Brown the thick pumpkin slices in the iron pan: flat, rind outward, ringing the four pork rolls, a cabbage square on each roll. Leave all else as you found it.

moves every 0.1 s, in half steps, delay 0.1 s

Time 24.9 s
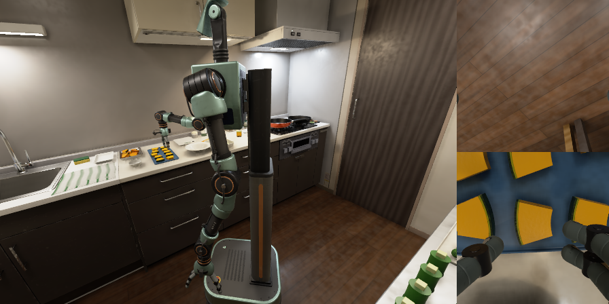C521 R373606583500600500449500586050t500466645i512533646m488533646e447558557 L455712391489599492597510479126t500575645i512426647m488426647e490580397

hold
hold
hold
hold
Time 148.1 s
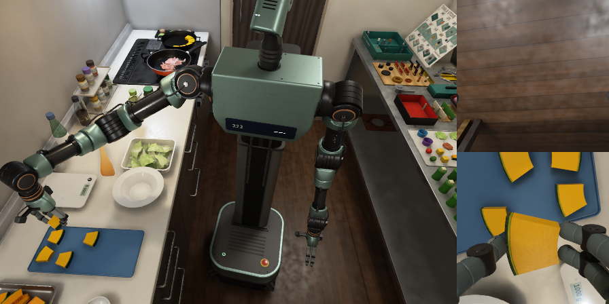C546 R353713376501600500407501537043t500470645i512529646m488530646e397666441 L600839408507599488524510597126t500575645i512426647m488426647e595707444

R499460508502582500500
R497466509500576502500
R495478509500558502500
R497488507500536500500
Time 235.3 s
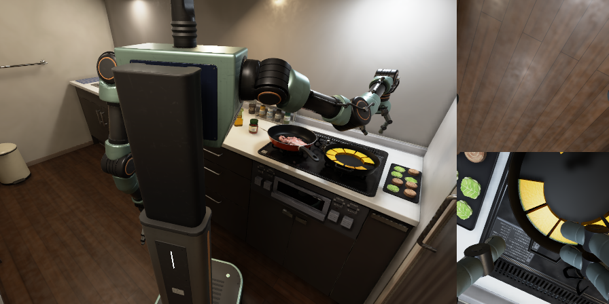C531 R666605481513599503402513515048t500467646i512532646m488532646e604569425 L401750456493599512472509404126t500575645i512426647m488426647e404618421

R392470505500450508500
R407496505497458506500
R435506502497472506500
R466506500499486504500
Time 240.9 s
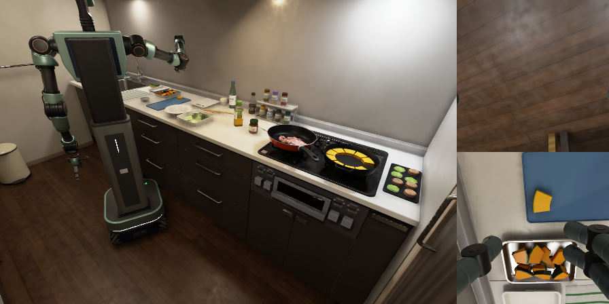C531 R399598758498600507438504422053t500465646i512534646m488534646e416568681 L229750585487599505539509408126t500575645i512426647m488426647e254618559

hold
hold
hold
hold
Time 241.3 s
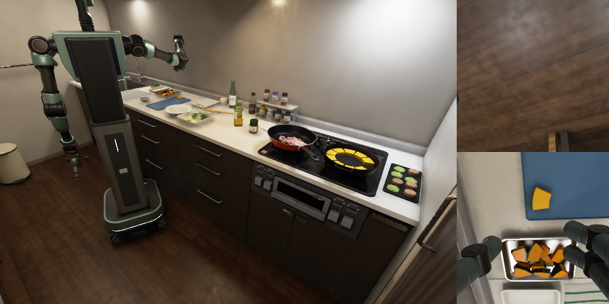C531 R399597758498600507438504422053t500465646i512534646m488534646e415568681 L229750585487599505539510409126t500575645i512426647m488426647e254618560

hold
hold
hold
hold
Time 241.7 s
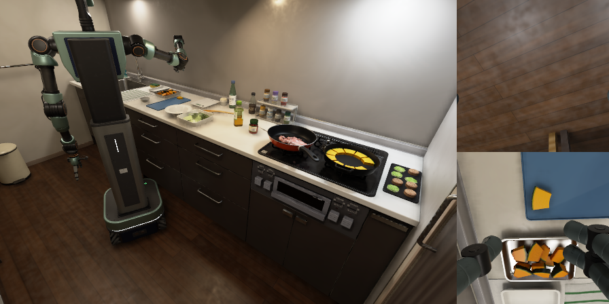C531 R399598758497600507438504422053t500465646i512534646m488534646e415569681 L229750585487599505539509409126t500575645i512426647m488426647e254618560

hold
hold
R496516501500502500500
R493536507499506501500
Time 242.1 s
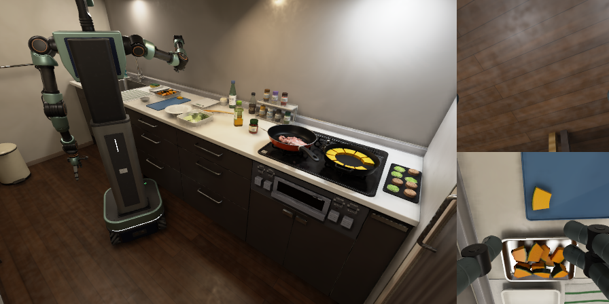C531 R399598758498600507438504422053t500465646i512534646m488534646e415569681 L229750585487599505539510409126t500575645i512426647m488426647e254618560

R490566513499508501500
R487592515497510500500
R486612511496512499500
R483612505496512499500
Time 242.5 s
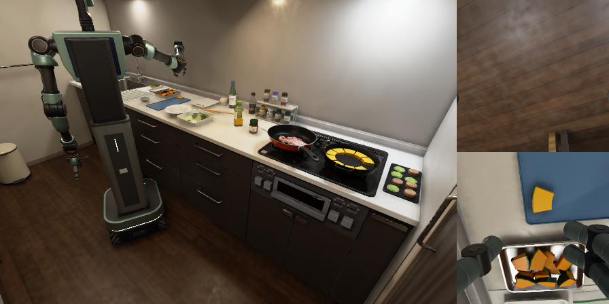C531 R397612761497600505433502426053t500465646i512534646m488534646e409576682 L229750585487599505539510409126t500575645i512426647m488426647e254618560

R480610497496510499500
R480602491494510497500
R485572490496506496500
R489546491
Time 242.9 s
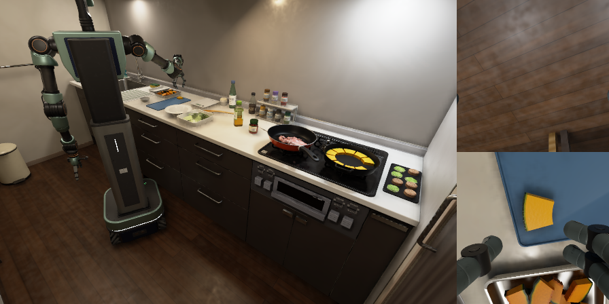C531 R393637761499600501427500431053t500465646i512534646m488534646e401586682 L229750585487599505539510409126t500575645i512426647m488426647e254618560

R494522494
R499504496500502500500
hold
hold
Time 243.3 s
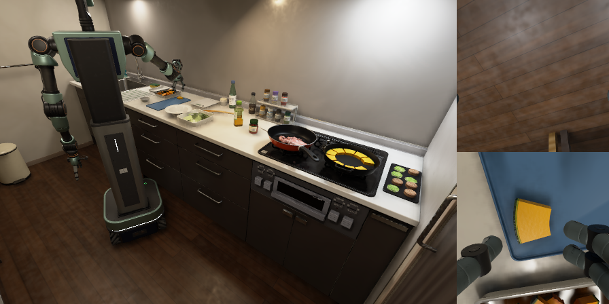C531 R392644760500600500426500432053t500465646i512534646m488534646e398588681 L229750585487599505539510409126t500575645i512426647m488426647e254618560

R499496499
hold
hold
hold
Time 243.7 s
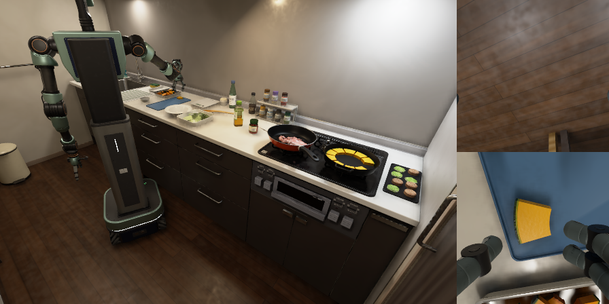C531 R392644760500600500426500433053t500465646i512534646m488534646e398588681 L229750585487599505539510409126t500575645i512426647m488426647e254618560

hold
R499516499
R499534499
R496546499501502499500
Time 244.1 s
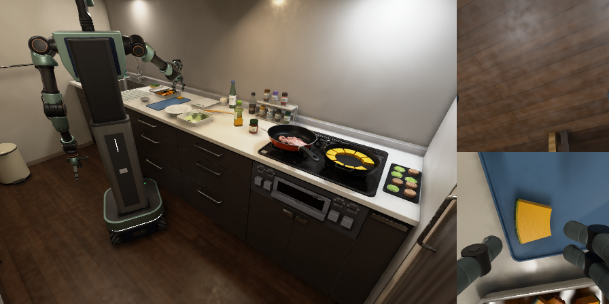C531 R392645761500600500426500432053t500465646i512534646m488534646e398589681 L229750585487599505539510409126t500575645i512426647m488426647e254618560

R496546499
R499540499
R499530499
R500518497
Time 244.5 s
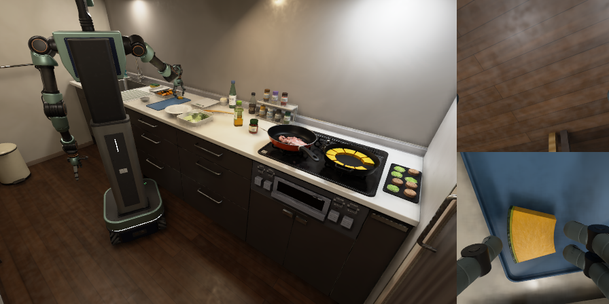C531 R391655761500600500426500433053t500465646i512534646m488534646e394591681 L229750585487599505539510409126t500575645i512426647m488426647e254618560

R500508497
hold
hold
hold
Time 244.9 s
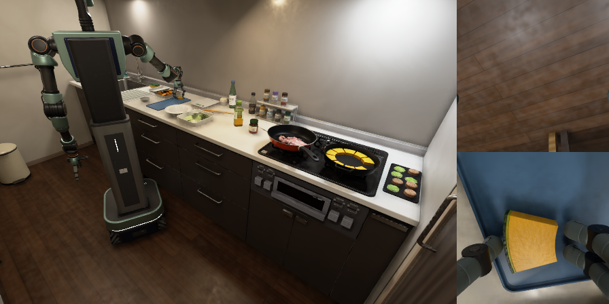C531 R391658761500600500426501433052t500465646i512534646m488534646e393592681 L229750585487599505539510409126t500575645i512426647m488426647e254618560

hold
R500500500
Rt500498500
hold
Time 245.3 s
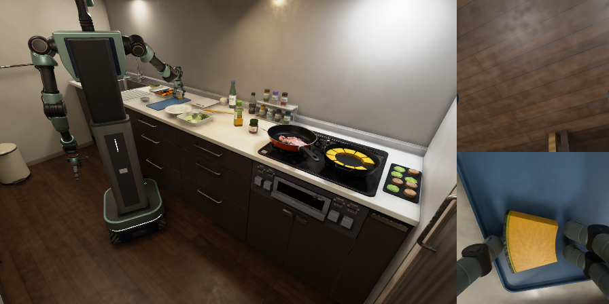C531 R391658761500600500426501433052t500466646i512534646m488534646e393592681 L229750585487599505539510409126t500575645i512426647m488426647e254618560

hold
hold
Rt500498500
Rt500499500i500499500m500499500
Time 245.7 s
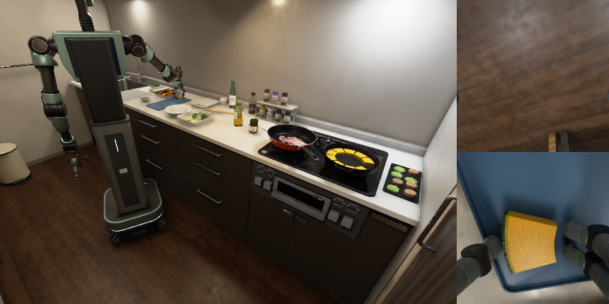C531 R391658761500600500426501433052t500465645i512534646m488534646e393592681 L229750585487599505539510409126t500575645i512426647m488426647e254618560

Rt500504500i500495500m500495500
R500500497499502501500t500505500
Ri500495500m500495500
R500498497t500505500i500495500m500495500
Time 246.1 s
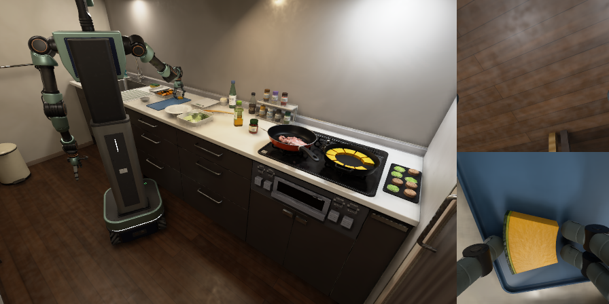C531 R391659761500600500425500434047t500467645i512531646m488531646e392592682 L229750585487599505539510409126t500575645i512426647m488426647e254618560

Rt500499500i500495500m500501500
Rt500503500i500499500m500499500
Rt500506498i500497499m500496499
Rt500508498
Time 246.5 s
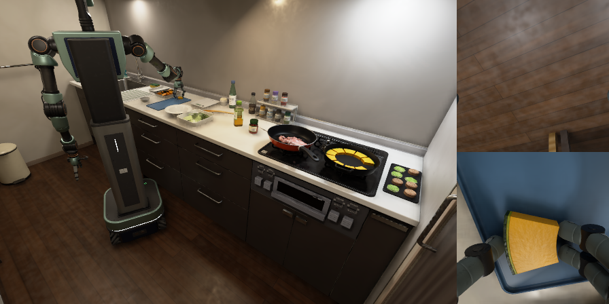C531 R391659761500600500425500434045t500468646i512529647m488530647e392592682 L229750585487599505539510409126t500575645i512426647m488426647e254618560

Ri500496499m500495499
Rt500506499i500495499
R500492497
R500484497
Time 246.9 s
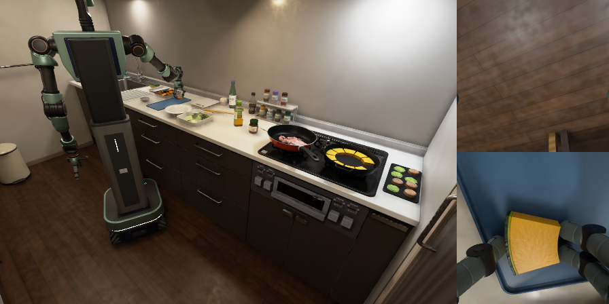C531 R391659761500600500425500434043t500470645i512529646m488529646e392592682 L229750585487599505539510409126t500575645i512426647m488426647e254618560

R500470497
R499456499500502500500
R500432503501520501500
R500410508501540501500
